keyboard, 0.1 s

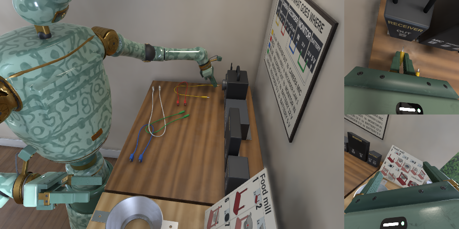R -199 465 325, 99 9 4, 9 -62 -78, 110. L 231 739 1215, 46 88 -8, -16 0 -99, 11. Base. Camera 1632, -2 62 79, 100 3 0

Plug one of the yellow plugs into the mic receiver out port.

L> d3 x11
